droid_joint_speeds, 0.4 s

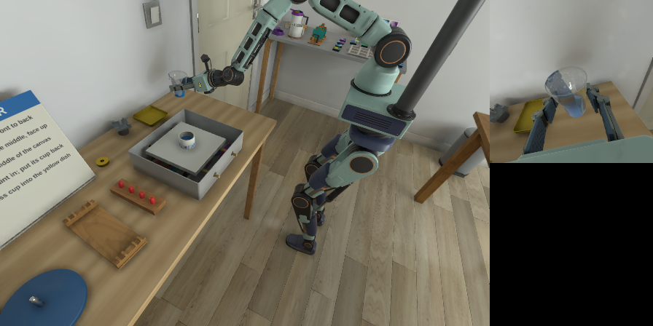R joints -12 64 16 91 -150 48 -28, 766 213 106, 92 2 -40, 2 -100 0, 62. Torso joints 408. Base. Camera 107 1002 641, 26 -66 -70, -89 -44 9

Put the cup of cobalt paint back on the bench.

[0.00, 0.30, -0.01, -0.22, -0.09, 0.06, 0.04, 0.56, 0.001, 0.000, 0.000, 0.000]
